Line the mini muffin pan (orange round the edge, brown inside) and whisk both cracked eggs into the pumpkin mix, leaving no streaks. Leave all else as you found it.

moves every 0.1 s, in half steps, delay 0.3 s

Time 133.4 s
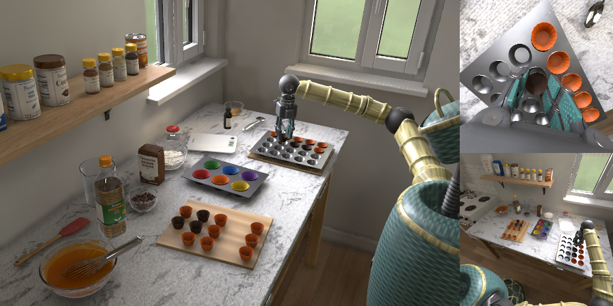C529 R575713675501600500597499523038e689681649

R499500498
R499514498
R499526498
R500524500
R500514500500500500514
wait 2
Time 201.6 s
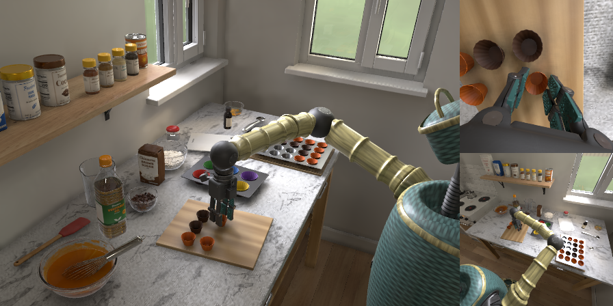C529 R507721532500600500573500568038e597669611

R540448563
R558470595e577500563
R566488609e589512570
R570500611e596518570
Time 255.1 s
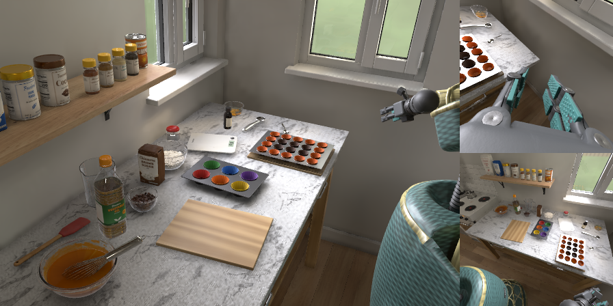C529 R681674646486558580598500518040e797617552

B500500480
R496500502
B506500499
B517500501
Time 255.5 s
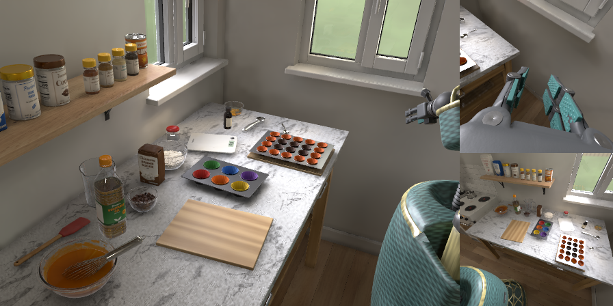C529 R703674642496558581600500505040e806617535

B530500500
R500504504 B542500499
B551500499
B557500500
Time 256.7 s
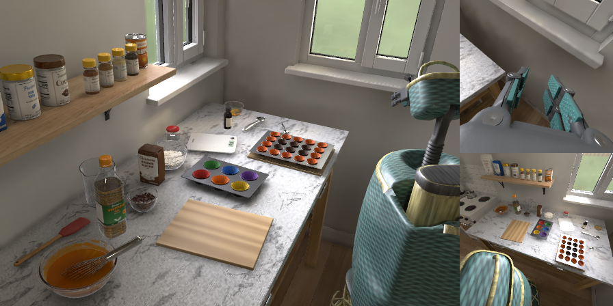C529 R702674692497558581600500504040e804616582

B500500509
B500500518
B500500526
R496500502 B499500535
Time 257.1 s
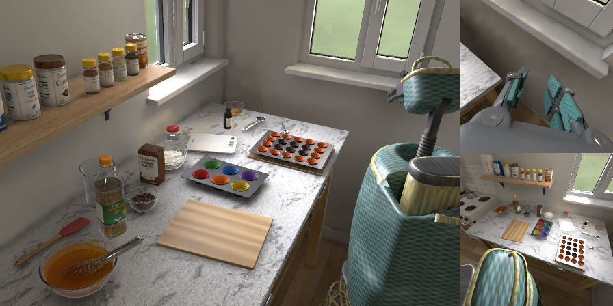C529 R702674700497558581600500504040e804616591

B499500543
R496498500 B500500550
B500500557
B500500563
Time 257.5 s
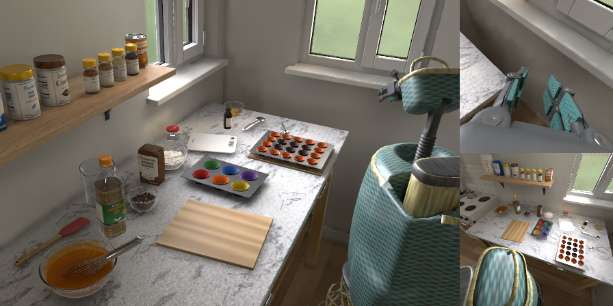C529 R688674702491558581599500511040e798616601

R497498497 B500500568
B500500573
B500500577
R497500499 B500500579
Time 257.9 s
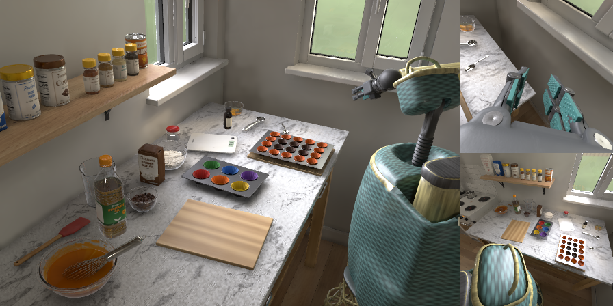C529 R657674704478558578596500528040e783616623

B500500580
B500500582
B500500582
B500500580
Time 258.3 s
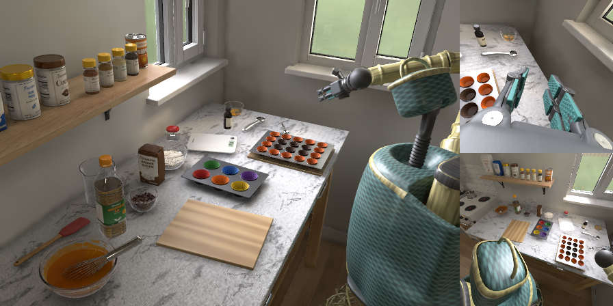C529 R616674697460558571587500549040e756616647

B500500577
B500500574
B500500571
B500501566
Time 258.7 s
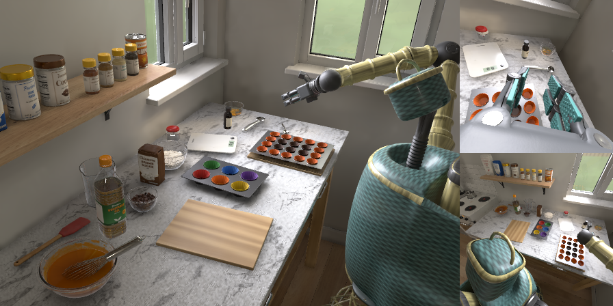C529 R574674680444558559573500569040e722616666

R502500499 B500501559
B500501552
B500501546
R500498500 B500501538
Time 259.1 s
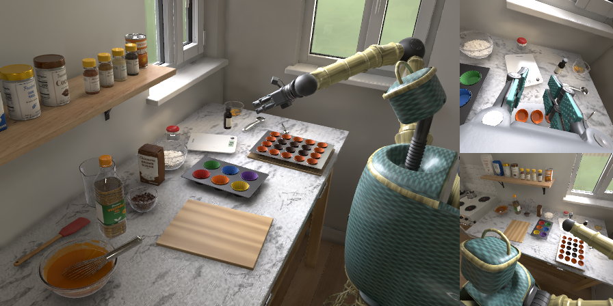C529 R542674657433558546556500583040e690616676

B500501529
R503498501 B500501520
R503500501 B500501512
R503500501
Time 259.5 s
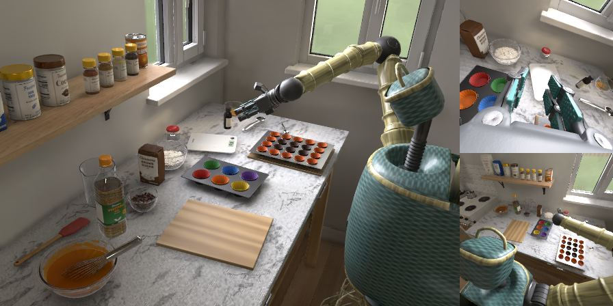C529 R524674639427558536544500590040e668616678

hold
hold
R500500500
hold
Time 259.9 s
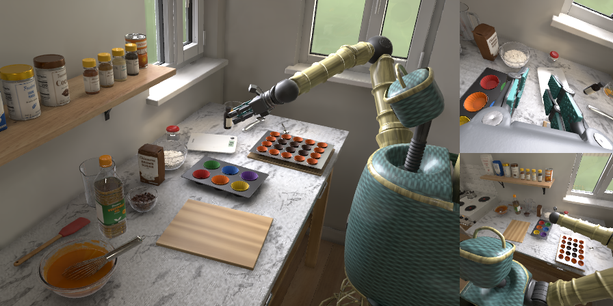C529 R520674633426558533540500592040e662616679

hold
R503502516496506500500e500524520 B500500500
R504508540491514499500e501544537
R505514563485522500500e507544536
R509516577482526499500e516536528
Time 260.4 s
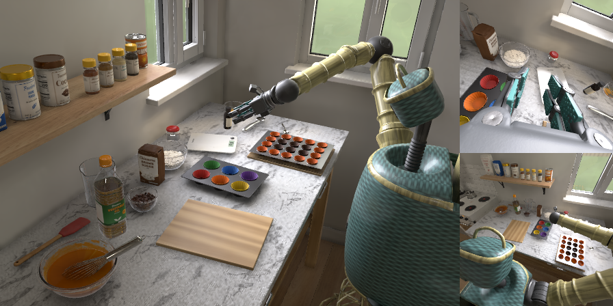C529 R520674634425558533540500592040e663616679

R511514580480528500500
R510514583480530500500
R510518585480532500500
R510516583480530500500
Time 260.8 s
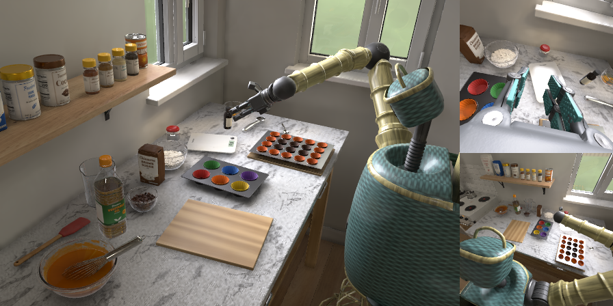C529 R522677646431562537553509584040e664625686

R511516582480530500500
R510516585480530500500
R510516583480530500500e507528517
R510516583480530500500
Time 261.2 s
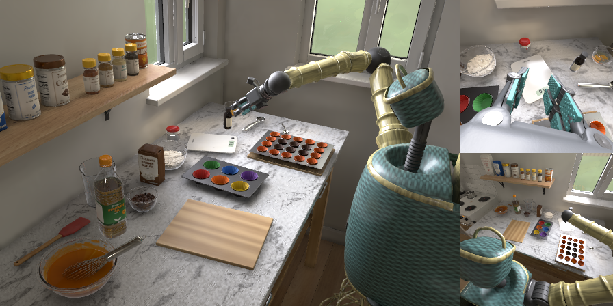C529 R524680665440569541570520568040e668631690

R511516582480530500500
R511516582482530499500
R509516581482530499500
R510516583480530500500
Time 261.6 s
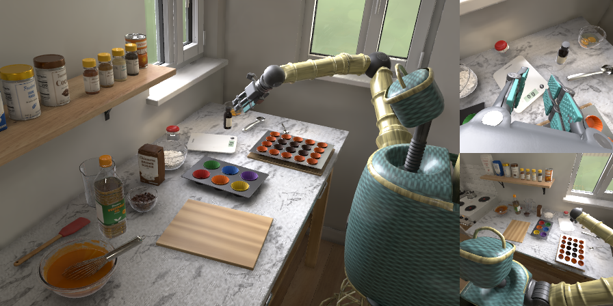C529 R526683681449574543582528549040e670637694

R510516583480530500500
R511516582480530500500
R511516580480530500500
R510516583480530500500
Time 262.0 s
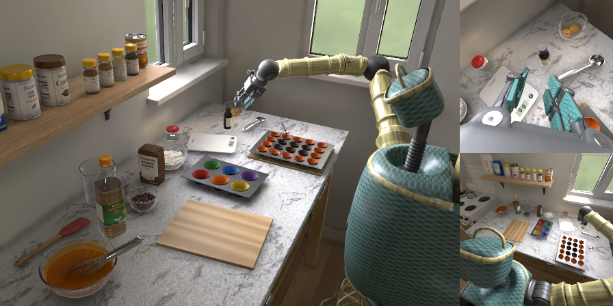C529 R528688702460582541592534522040e670641696

R510516583480530500500
R509516581482530499500
R511516580482530499500
R511516580480530500500
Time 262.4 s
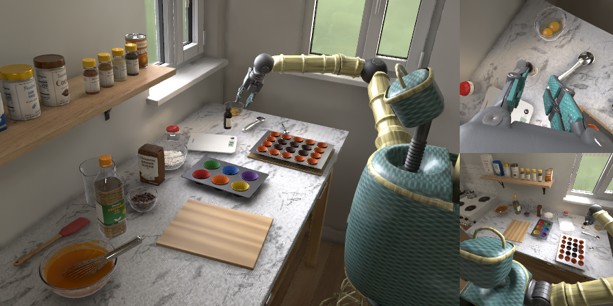C529 R530692720469588536594535495040e669644697

R511516580480528500500
R509518577480528500500
R508522569482530499500
R507528562482530499500
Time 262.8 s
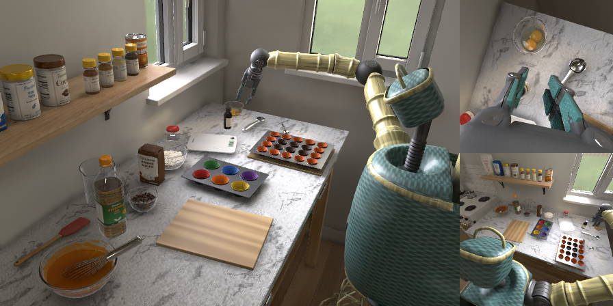C529 R532695739477593528590531469040e664646698

R505536552485526500500
R505540541487520501500
R502528521494510501500
R500512504
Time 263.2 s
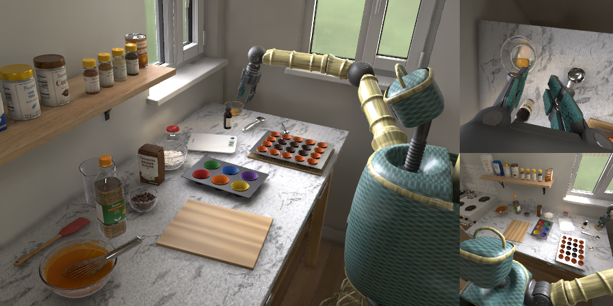C529 R534701754483597517580524445040e656649699

R501502497
hold
hold
hold
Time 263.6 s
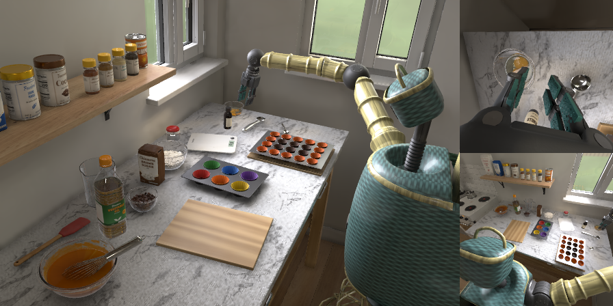C529 R535707761484598513575520437040e652652700

R499500498
hold
hold
hold
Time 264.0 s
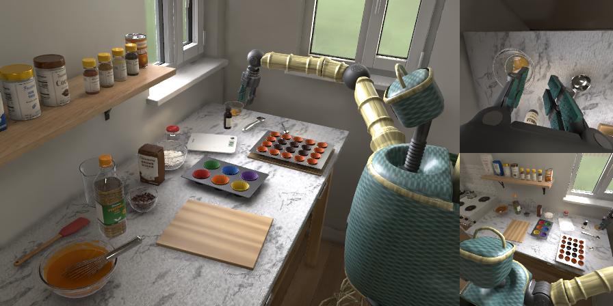C529 R535708760484598513575521437040e653653700

R485508500
R471520504500502500500
R472540506
R483550507
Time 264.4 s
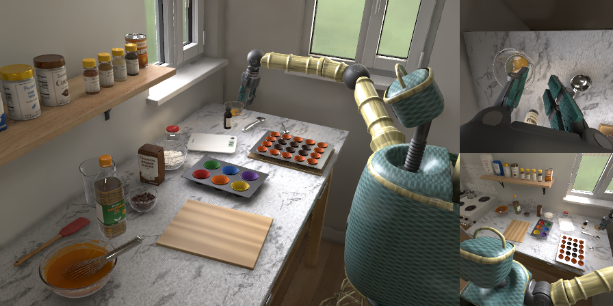C529 R535708760484598513575521437040e653653700

R493542505
R494528502
R497512499
hold
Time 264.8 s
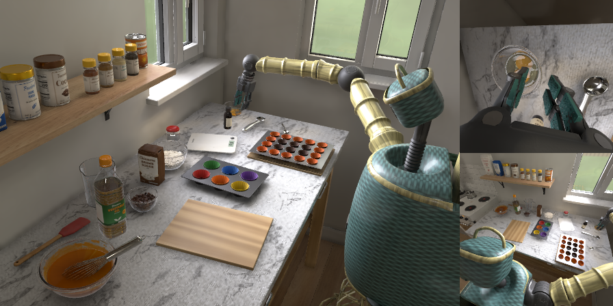C529 R530716762484598513574520436040e647655700

hold
R499498498500500500460
R499500498
hold
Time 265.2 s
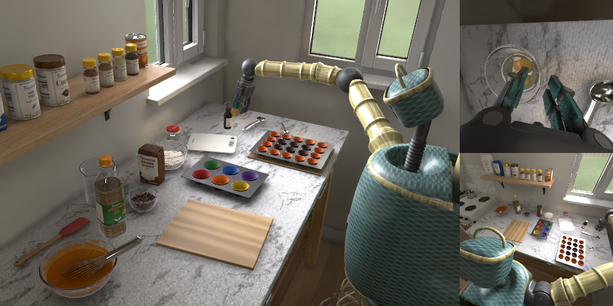C529 R529720762484598513574521436040e646657701

hold
hold
hold
hold
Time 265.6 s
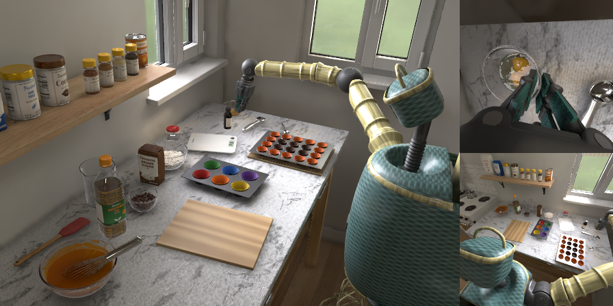C529 R529720762484598513574521436010e646657701

hold
hold
hold
R499494498
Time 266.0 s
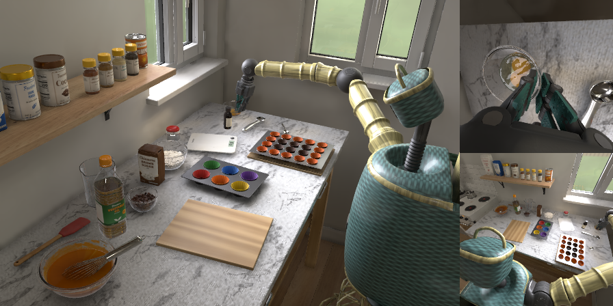C529 R529720762484598513574520436010e646657701

hold
hold
hold
R503478497
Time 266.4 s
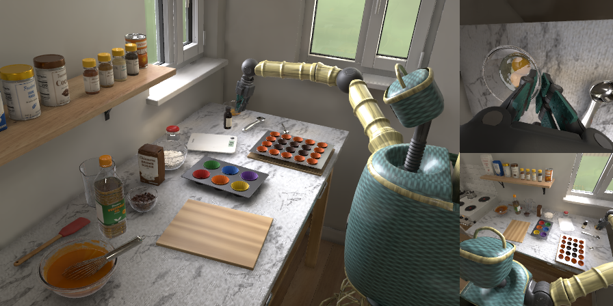C529 R529720762484598513574520436010e646657701

R505456496
R507432491
R511416484
R518410471502506499500
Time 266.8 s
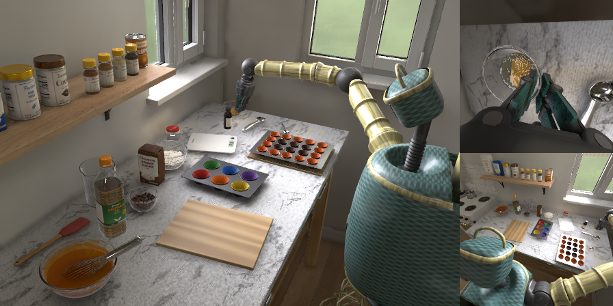C529 R529718762485598513574520436010e646656701

R527418456502514499500
R533436445500524500500
R536454437500532500500
R539468429500536500500
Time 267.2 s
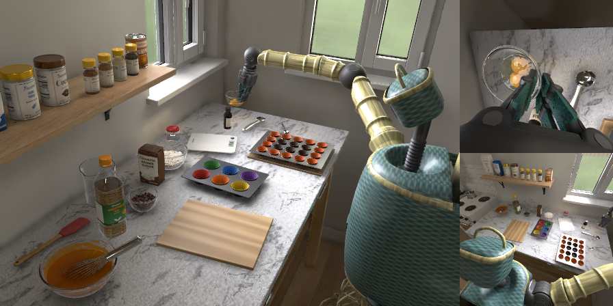C529 R532702759485598513573520435010e649650699

R542476421500536500500
R544478416500536500500
R546480415498536501500
R546480415497538499500
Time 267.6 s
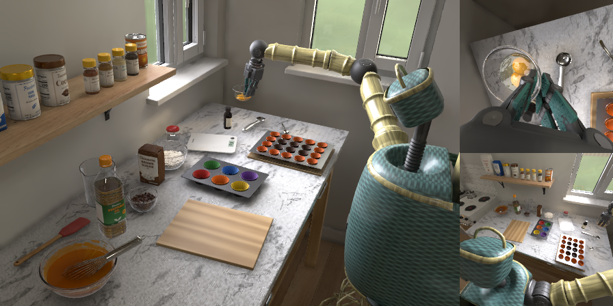C529 R539692746488598517557521421010e660644697

R544480416499538498500
R544478416500536500500
R546480415500536500500
R546480415497538499500
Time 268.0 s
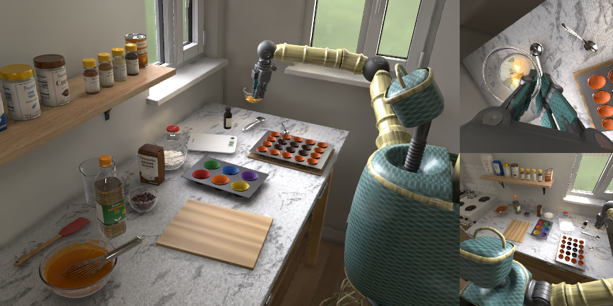C529 R549688728493598520534521408010e672641696

R544480416497538499500
R544480416499538498500
R546480415499536498500e524496496
R544480416500536500500e519510505
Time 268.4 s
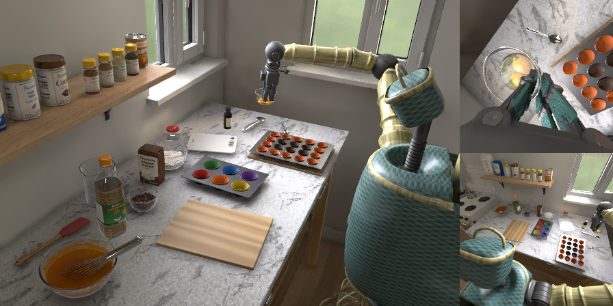C529 R559683710498598521507521402010e680638693

R543482418500536500500e518500497
R541482423499534498500e517486488
R535482430499530498500e514484487
R527488447499524498500e506500498
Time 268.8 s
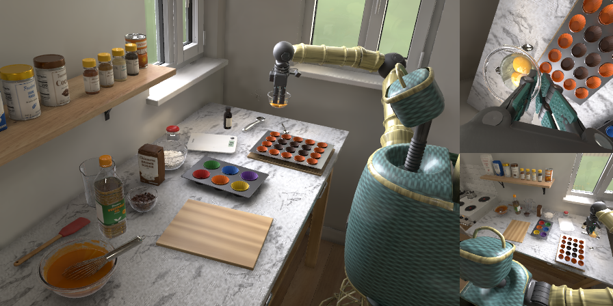C529 R569679692504598521481521404010e686637692

R518494466499516498500e499516509
R508496483e496514511
R501498493e497504503
hold
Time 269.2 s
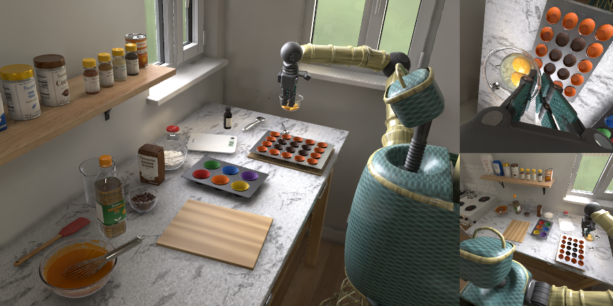C529 R577676678508598519460521411010e689635691

hold
hold
hold
R499500498
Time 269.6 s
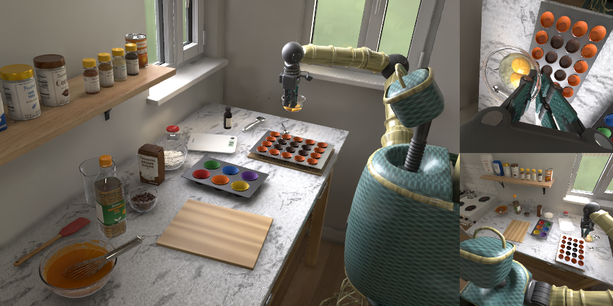C529 R578676676509598518458521412010e689637692

hold
hold
hold
hold
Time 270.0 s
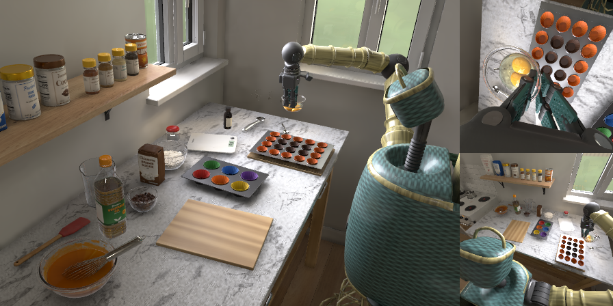C529 R578676676509598518458521412010e689637692

B500500502
B500500509
B500500518
B500500527
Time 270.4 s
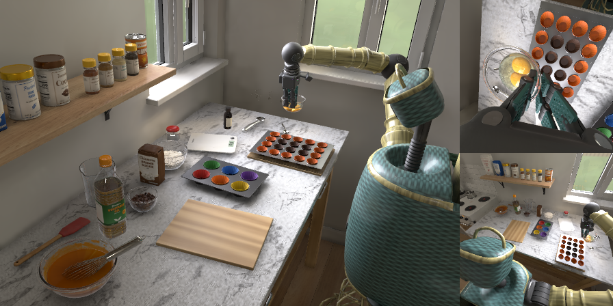C529 R578676676509598518458521412010e689637692

R497498497 B500500535
B500500543
R498498496 B500500550
B500500557
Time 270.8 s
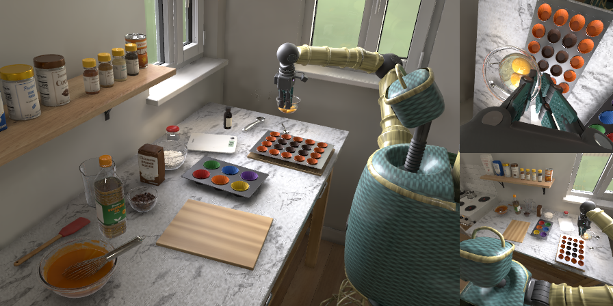C529 R571676672508598519462520410010e681637693

R498498496 B500500563
B500500569
B500500573
B500500577
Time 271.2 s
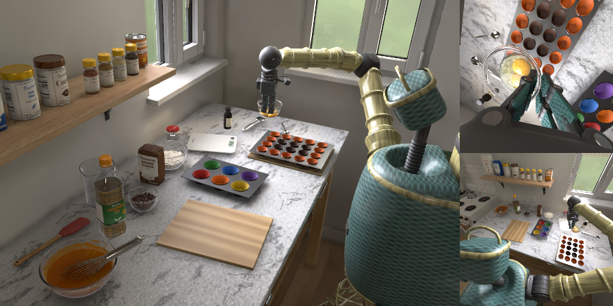C529 R549676656506598520476520405010e655637694

B500500579
B500500581
B500500582
B500500582
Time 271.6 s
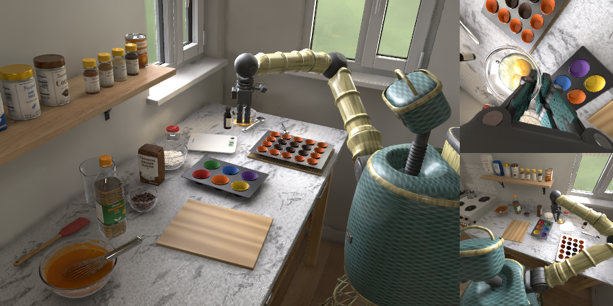C529 R523676628501598520497520402010e617637687

R501496497 B500500580
B500500578
B500500574
B500500570
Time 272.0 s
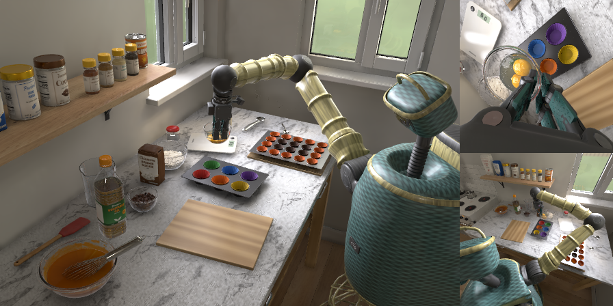C529 R503676595497598520518520404010e578637671

B500500566
B500500560
R503498501 B500500553
B500500546
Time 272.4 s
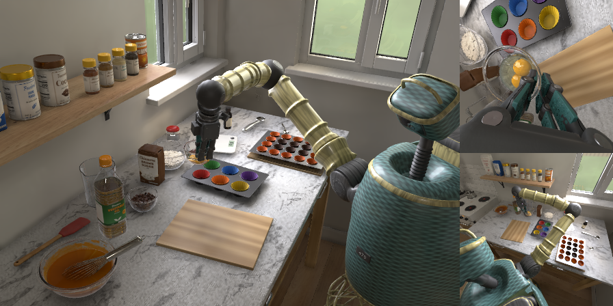C529 R490676552492598519542521412010e547637648

B500500538
B500500530
R501498502 B500500522
B500500513
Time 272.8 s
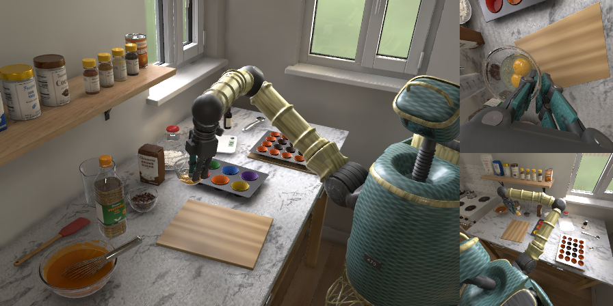C529 R488676525489598517555521419010e528637627

R502496504
hold
hold
R501498497
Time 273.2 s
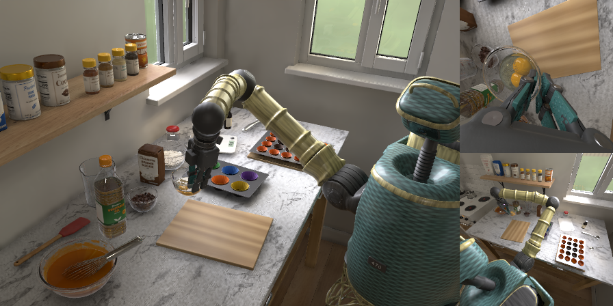C529 R488676511487598516562521424010e521637618

hold
hold
hold
hold
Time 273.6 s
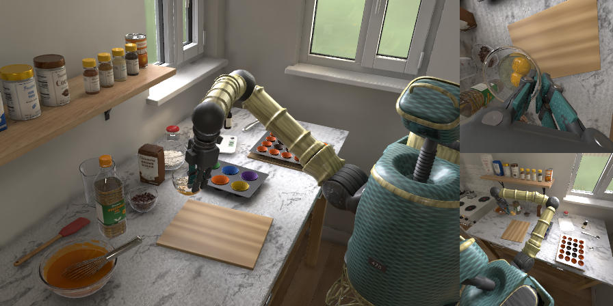C529 R488676511487598516562521424010e521637618

hold
R488498488500506500500
R470500476500512500500
R449502459498518501500
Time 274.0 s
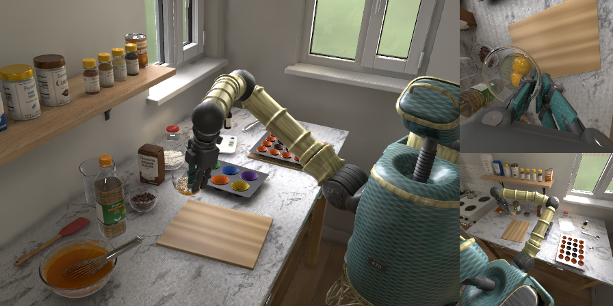C529 R488676511487598516562520424010e521637618

R434502448496524502500
R424502441496528502500
R418502435494530502500
R415502434495530504500
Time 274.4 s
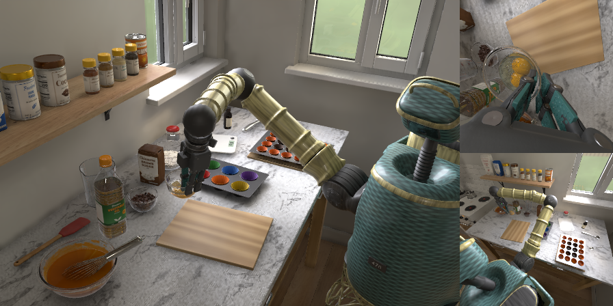C529 R481676506489598516555520419010e519633612

R415502434495530504500
R415502434494530502500
R415502434494532502500e472498410
R415504434495532504500e472502405
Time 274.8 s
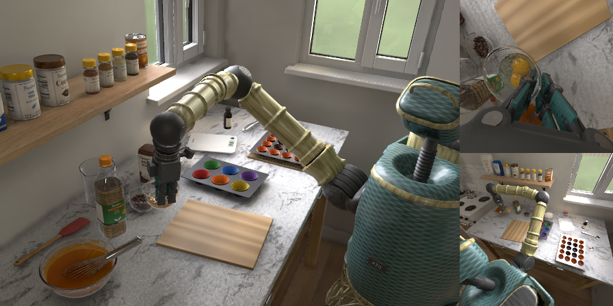C529 R464678493493599516536517408010e515626594

R415504434494530502500
R416502432494530502500
R417502434496532502500
R415504434497532503500
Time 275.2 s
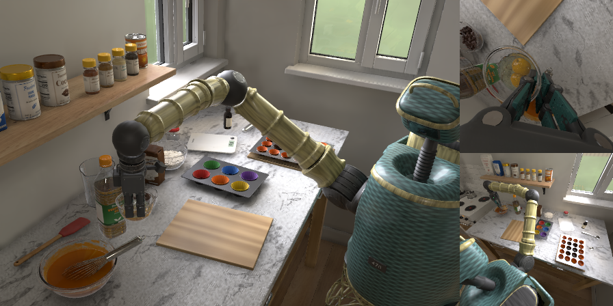C529 R445679478496599513513514402010e510625574

R415508434495532504500
R421516438494532502500
R429526446494530502500
R448534459497526503500
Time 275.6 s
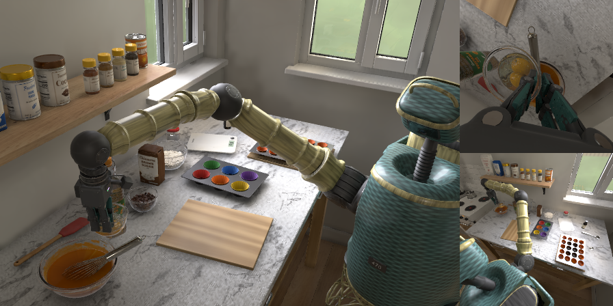C529 R427680464498599511490511401010e505629550

R465536474499518503500
R484524487499510503500
R496512495
R503502501
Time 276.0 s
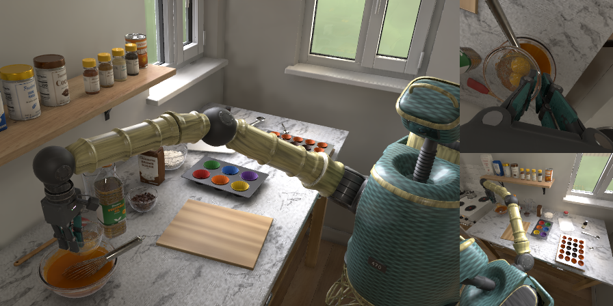C529 R412686452500600508468507405010e501639528

hold
R502498499
hold
hold
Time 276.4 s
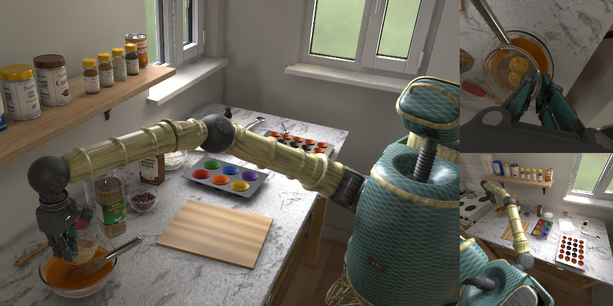C529 R409690450499600507464506407010e500642526

hold
hold
hold
R504496498
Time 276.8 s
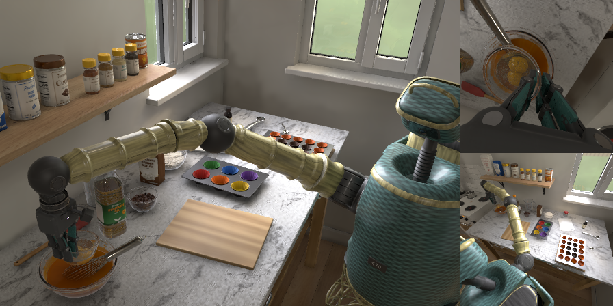C529 R409690450499600507464506407010e500642526

hold
hold
hold
hold
